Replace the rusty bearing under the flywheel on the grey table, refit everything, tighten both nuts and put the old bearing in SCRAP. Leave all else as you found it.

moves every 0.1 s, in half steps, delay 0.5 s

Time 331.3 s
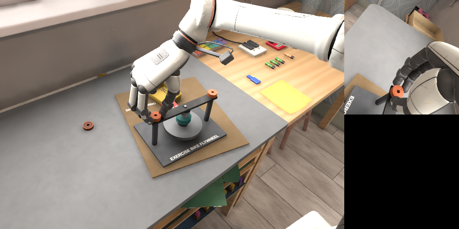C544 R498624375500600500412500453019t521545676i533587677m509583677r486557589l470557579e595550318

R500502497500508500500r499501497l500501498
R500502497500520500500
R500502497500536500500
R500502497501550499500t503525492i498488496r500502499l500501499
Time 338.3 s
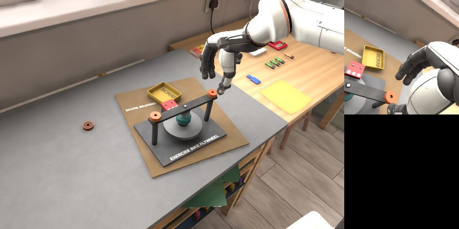C544 R540614404499600500463500593055t521529676i533605678m509604678r486557594l470556585e620546290

hold
R498508496t500505500i500496500m500496500
R500518494
R500532494i500496500m500496500
R500540494501498499500t500504500i500496500m500496500
R498536496i500496500m500496500
R498524496t500503500i500496500m500496500
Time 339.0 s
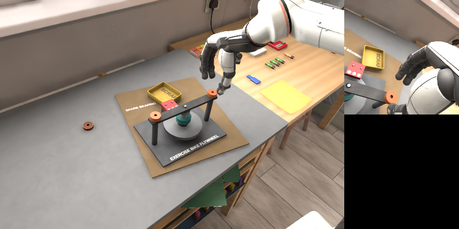C544 R540614404499600500463500593054t521529676i533605678m509604678r486557594l470556585e620546290

R501514496t500504500i500496500m500496500
Ri500496500m500496500
R498500496t500504500i500496500m500496500
Rt500504500i500496500m500496500
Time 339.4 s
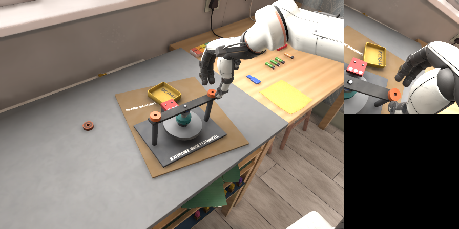C544 R540621403500600500462500593043t521534676i533599678m509599678r486557594l470556585e620546290

Rt500504500i500496500m500496500
Rt500504500i500496500m500496500
Rt500504500i500496500m500496500
Rt499504500i500496500m500496500
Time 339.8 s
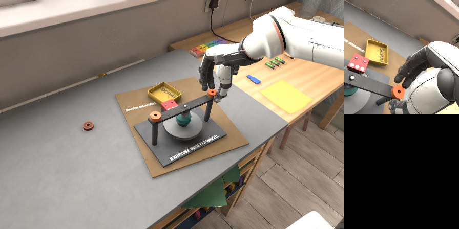C544 R540623403500600500462500593034t522538677i533594678m509594678r486557594l470556585e620546290

Rt499499500i500496500m501500500
Ri500496500m500501500
Rt501513497i499496499m500494498r500500498l501500498
Rt502526492i498490496m499488495r500500496l501500496
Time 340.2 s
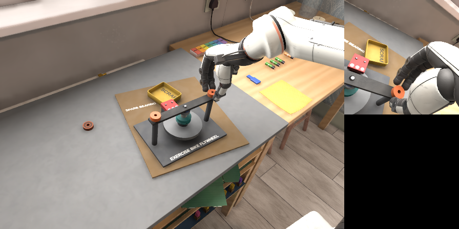C544 R540623403500600500462500593025t522543677i533589678m509589678r486557594l470556585e620546290

Rt502522494i498491497m499490496r500500496l501501496
Rt501519494i499492497r500500496l501501496
Rt502521493i499490497m500490496r500500496l501501496
Rt502523492i498489496r500500496
Rm500489496r500501496l500501497
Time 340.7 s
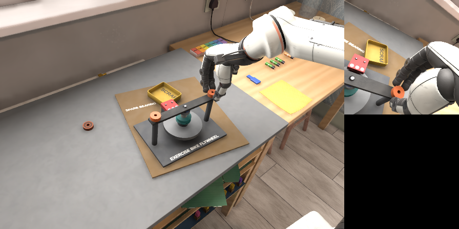C544 R540623403500600500462500593021t521544677i533586678m509587678r486557593l470556584e620546290

Rr500501496l500501497
Rr499501496l500501497
hold
Rr499501497l500501497
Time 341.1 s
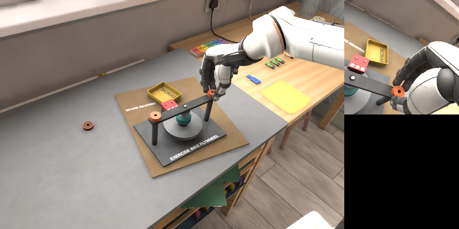C544 R540623403500600500462500593019t522546676i534585678m508587677r486557587l470557578e620546290

R499500499500502500500
R497500497499514499500
R498500496499528499500t502525492m500489495r500502499
R500500497500542500500t503528490i498488495m500487494
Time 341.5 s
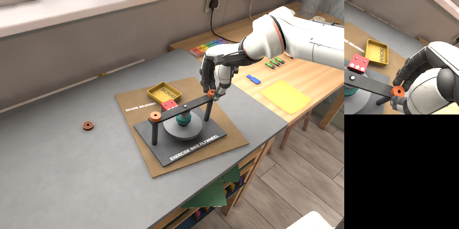C544 R540623403500600500462500593019t521546676i533585677m509586678r486558583l470558575e620546290

R500502497500554500500t504527491i498489496m499487494r500502499l500501500
R499502499501564499500t505525492i498490497m499488495
R499500499500568497500
R500502497499570499500t508528490i498489496m500487494
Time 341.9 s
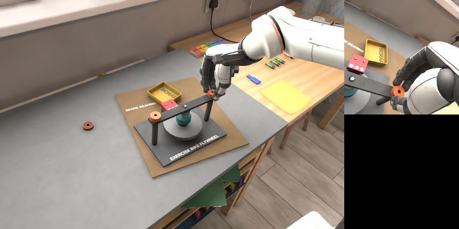C544 R540623403500600500469500595019t520546676i533585677m509586678r486559580l469559572e620546291

R500502497499570499500t509531489i497487495m499485493
R500502497499570499500t511533488i497487495m499483493
R500502497497568497500t512533488
R501502496497552497500t515533488m499483492
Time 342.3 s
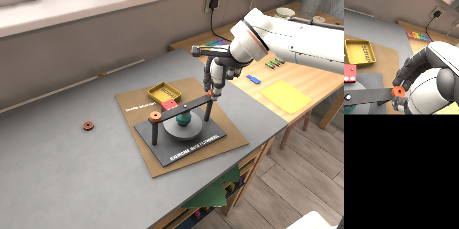C544 R540623403499600501511500599018t517546676i534584677m509587678r486561579l469560572e615545297

R501502496497534497500
R501500496500492500500t518533488m499482492
hold
R501500496t519533488
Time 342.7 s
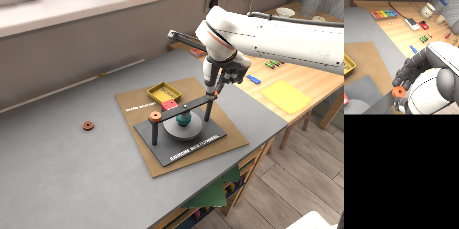C544 R540623404499600501558500581017t513547675i534583677m509587678r486561579l469560572e603546306

hold
Rt519534487
R500500497500500500500t513522493i498492497m499488495
Rt503505499i499498499m500497499
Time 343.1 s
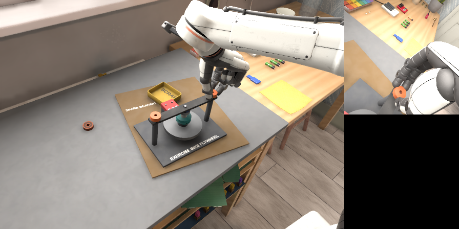C544 R540623404500600501566499575017t514547675i534583677m509587678r486561579l469560572e602547307

R500500497500500500500t500499500i500501500m500501500
Rt500499500i500502500m500501500
R498500496500500500500t501499500i500502500m500502500
R498494496t501499500i500502500m500502500
R498484496t503493500i500507500m500507500r500499502l500499502
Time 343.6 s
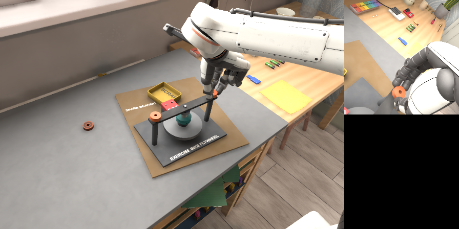C544 R540623404500600502565499576018t514546676i534584677m509588678r486561579l469560572e602547307

R500472497497500500500t506491501i499510501m500507500r500495505l501497506
R500468497t506493501r500497508l501498504
R500474497t504498501r500499505l501498507
R498484496t502500500r500500504l500500505
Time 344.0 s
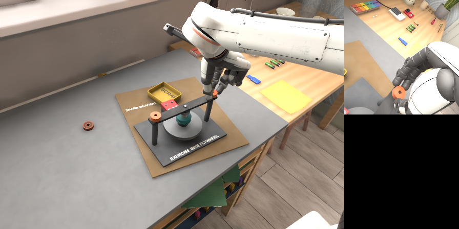C544 R540623404500600502565499576024t513543676i534587677m509590678r486561579l469560572e602547307

Rr500501505
Rr500501505l500500502
Rt501500500r500500503l501500502
Rr500500503
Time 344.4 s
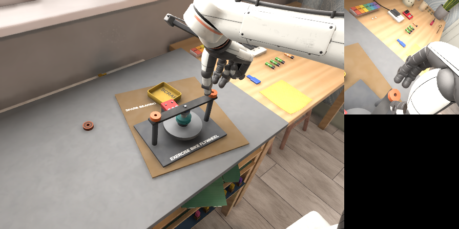C544 R540616404499600500565500576040t520535677i533596678m509597678r486557587l469557578e602547307

Ri500501500l501499501
Rt500493502i499511503m499492495l500499501
Rt500476503i496529503m498475476l500499501
Rt501463501i495542500m499468452
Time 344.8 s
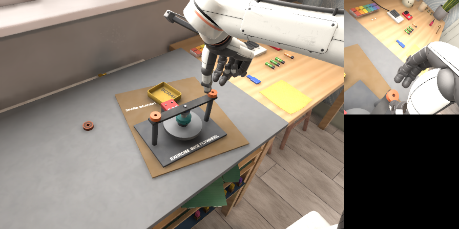C544 R540615404499600500565500576039t521536677i533596678m509597678r486558592l469557583e602547307

Rt500459497i493539496m501474443
Rt500470496i491524495m501492459
Rm501498481
Rm500499492
Rm500499493
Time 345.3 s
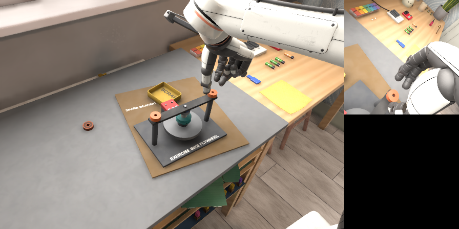C544 R540616404499600500565500576055t521521679i531617682m507579662r486558594l469556584e602547307

R497500497500498500500t500509501i500496501
R493498496499494499500t500515501i500491501
R483496495499490499500t500517501i500488501
R457498491500484500500t500514501i500490500
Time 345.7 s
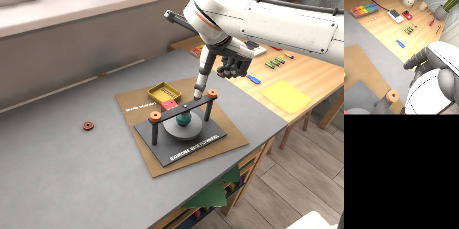C544 R540616404499600500565500576098t521485675i522647677m508562612r486558594l469556584e602547307

R433500488501476501500t500514500i500490499
R420502487501470499500t500514500i500489500
R419504485500466500500t500512500i500489500
R416508486500464503500t501509498i500488500
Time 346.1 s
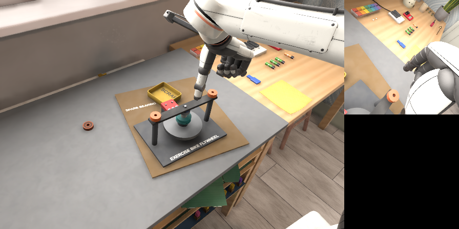C544 R539615404500600499563501578083t521496676i521639679m508562605r486558594l469556584e602547307

R416512486500464503500t500509492i500489498
R413516486501464501500t500509486i500489491
R413520486501464501500t500507488i501488482
R414524487500464503500t500503493i502489481
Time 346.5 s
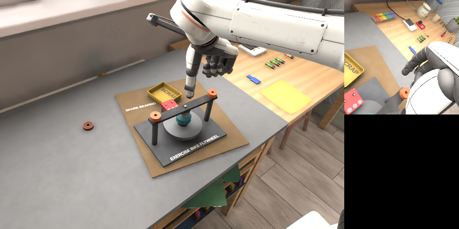C544 R525615402501600500547500588058t521514677i521625678m508562605r486558594l469556584e597548309

R420528487499466504500t502506491i501497491
R423532487502466504500t502506492i500501501
R423536487502464504500t501504494i500499498
R423540487502464504500t501500499
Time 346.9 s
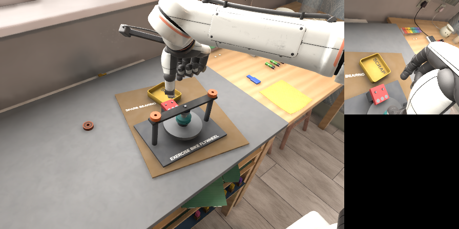C544 R506618399502600500522500598038t522526666i522609672m508562605r486558594l469556584e591550311

R426544489500466503500t501499499
R427544488500466503500t500500499
R424546488500464503500
R424544488500464506500t499500500
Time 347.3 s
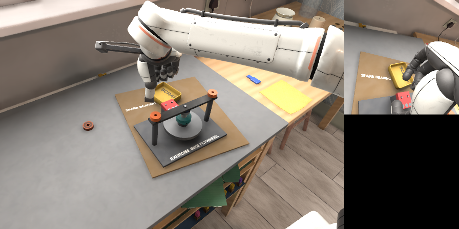C544 R489624397502600500496500600028t524533656i523603661m508562605r486558594l469556584e584552313

R426546489500466506500
R427544488500466503500
R427544488500466503500
R432542489500466503500
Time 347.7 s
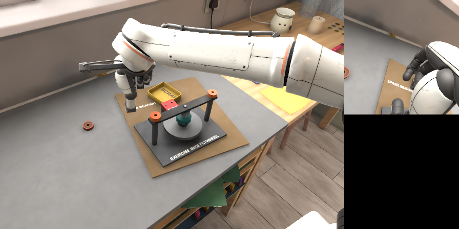C544 R473633395502600500470501595027t524533654i523600656m508562605r486558594l469556584e577556316

R440538491500472506500
R457528494500480506500
R474516496500488503500
R489506498500494503500
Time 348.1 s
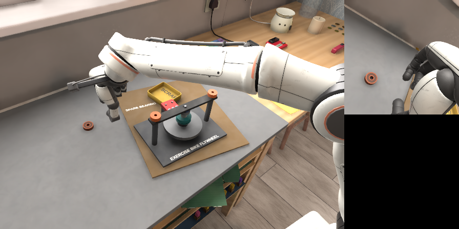C544 R457642393502600500446502584027t523533654i523600656m508562605r486558594l469556584e568562320

R497504497
hold
hold
hold
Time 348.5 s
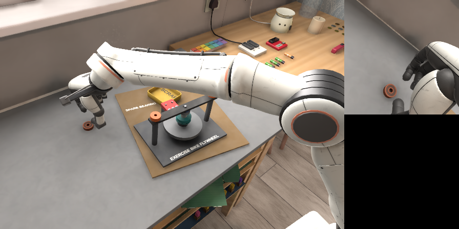C544 R445649391501600500431501572027t523533654i523600656m508562605r486558594l469556584e562567323

hold
hold
R501502499
hold
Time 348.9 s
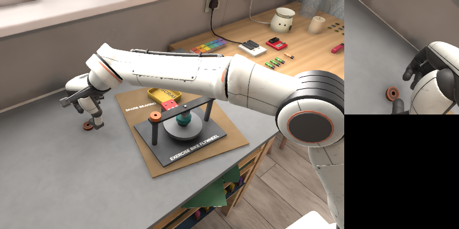C544 R445649391500600500430500571027t523533654i523600656m508562605r486558594l469556584e562567323

hold
R498504496
R497514497
R497528500
R499542499
R500548497
R500538497
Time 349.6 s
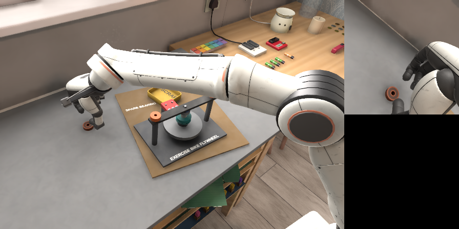C544 R445649391500600500430500571027t523533654i523600656m508562605r486558594l469556584e562567323

R500522497
R500508497
hold
Ri500500501
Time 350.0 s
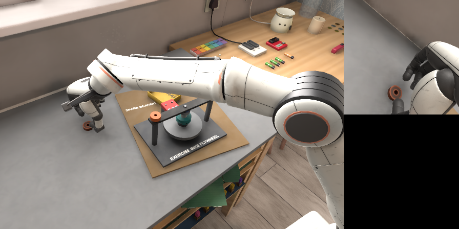C544 R444656392500600500430500571027t523533654i523600656m508562605r486558594l469556584e561568324

hold
Rt500505500i500498501
Rt501507500i501495500
hold
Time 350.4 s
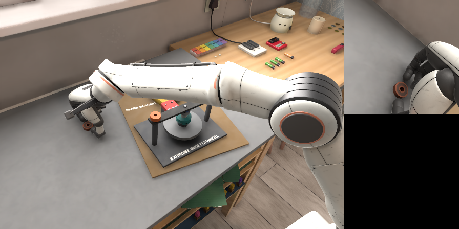C544 R444660392500600500430500571027t523533654i523600656m508562605r486558594l469556584e560569324

Ri501495500
Rt500502500i500495500
hold
Rt500502500i500496500
Rt500502500i500496500
Rt500499500i500500501
